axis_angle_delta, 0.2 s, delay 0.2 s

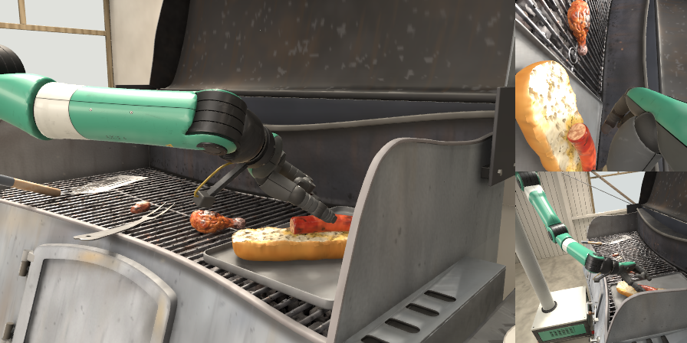R 628 -583 190, 63 -49 -60, 64 77 3, 44, tips 22 14 153, 21 102 155, 9 54 93. Camera -8 -1042 396, 71 67 -19, 69 -73 0

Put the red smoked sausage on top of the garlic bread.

position: -2.9 3.0 6.5; rotation: 0.09 -0.96 0.28 0.1; gripper: 7.5; thumb: 0.0 -2.1 0.0; index: 0.0 2.0 0.0; middle: 0.0 0.0 -0.1
